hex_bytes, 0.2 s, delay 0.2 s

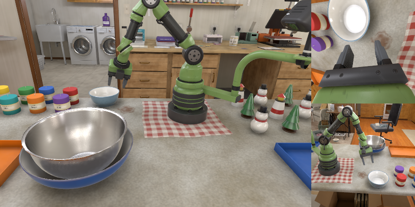R -169 293 891, -29 90 33, 95 23 20, 55. Camera 426, 1 40 91, 100 -2 0

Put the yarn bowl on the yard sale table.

84C81085F7F380D8386B4
